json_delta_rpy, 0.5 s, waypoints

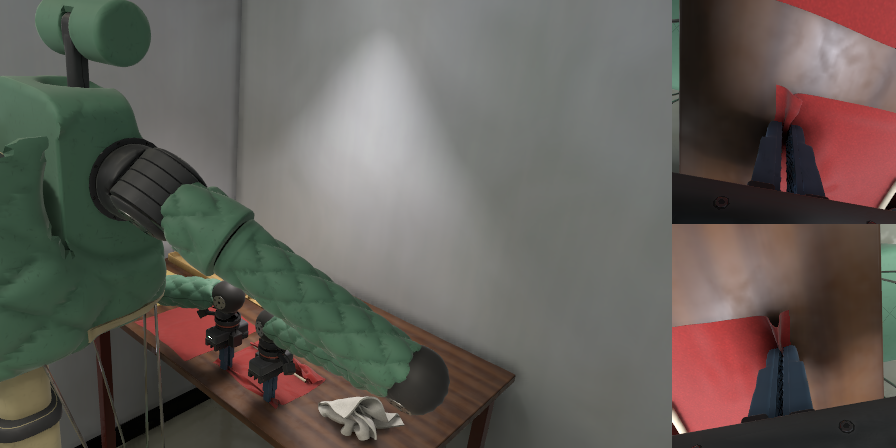R 405 -203 13, 0 0 -100, -100 -1 0, 2. L 408 -23 13, 0 0 -100, 100 1 0, 7. Base. Camera -443 -1088 957, 71 60 -35, 67 -74 9

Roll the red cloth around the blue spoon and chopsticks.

{"right": {"position": {"x": 9.7, "y": -0.5, "z": 34.8}, "rotation": {"roll": 0.2, "pitch": -6.7, "yaw": 0.0}, "grip": 0.03}, "left": {"position": {"x": 8.3, "y": 0.6, "z": 34.2}, "rotation": {"roll": -0.2, "pitch": -6.7, "yaw": 0.0}, "grip": 0.05}, "base": {"forward": 0.1, "left": 0.0, "turn_left": 0.0}}
